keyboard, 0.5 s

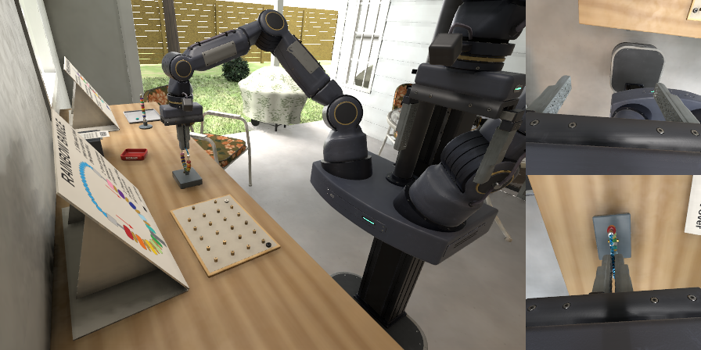R -220 341 815, 0 100 0, -86 0 -51, 4. L 261 160 384, 0 100 0, -53 0 85, 110. Base. Camera 466, 2 47 88, 100 -5 0

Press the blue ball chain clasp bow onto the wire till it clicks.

R> f8 x4
